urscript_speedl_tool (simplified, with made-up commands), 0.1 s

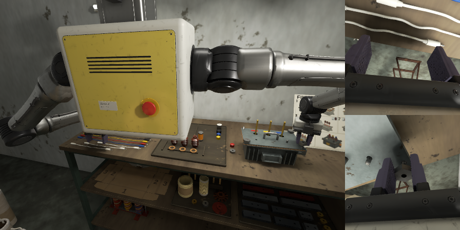R 579 433 683, 1 100 0, 86 -1 -51, 27. L -463 513 886, 0 100 0, 98 0 -22, 94. Base. Camera 573, -1 38 92, 100 4 0

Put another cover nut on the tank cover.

right: speedl(in_tool([-0.002, 0.002, 0.021, 0.00, 0.00, 0.00]), a=5)
right: rq_move(253)
left: speedl(in_tool([0.000, 0.000, 0.000, 0.00, 0.00, 0.00]), a=5)
left: rq_move(0)
set_base([0.000, 0.000, 0.00])
